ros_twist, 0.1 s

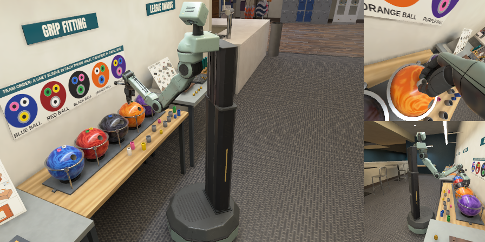R 418 -581 247, 9 8 -99, -21 -97 -10, 15, tips 19 40 149, 31 73 150, 8 75 149, -14 52 68. Base. Camera 552 1426 1100, -24 -85 -48, -96 29 -4

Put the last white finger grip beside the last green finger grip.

twist: {linear: {x: 0.000, y: 0.000, z: 0.000}, angular: {x: 0.00, y: 0.00, z: 0.00}}
gripper: {position: 0.000}
thumb: {thumb_x: 0.000, thumb_y: 0.000, thumb_z: 0.000}
index: {index_x: 0.000, index_y: 0.000, index_z: 0.000}
middle: {middle_x: 0.000, middle_y: 0.000, middle_z: 0.000}
ring: {ring_x: 0.000, ring_y: 0.000, ring_z: 0.000}
cmd_vel: {linear: {x: 0.000, y: 0.000}, angular: {z: 0.00}}
